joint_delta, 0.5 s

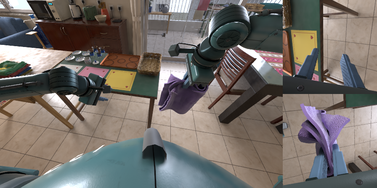R joints 107 45 -92 122 90 -85 -14, 416 -133 1123, 27 5 -96, 96 2 28, 11. L joints 79 68 -87 138 53 -66 -34, 418 194 1032, 54 -20 -82, -77 29 -58, 42. Torso joints 465. Base. Head 5 48. Camera 108 7 1391, 67 6 -74, 9 -100 0

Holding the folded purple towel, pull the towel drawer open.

R501500500501500499504495 L500501500502499500501500 B535529420 E499500
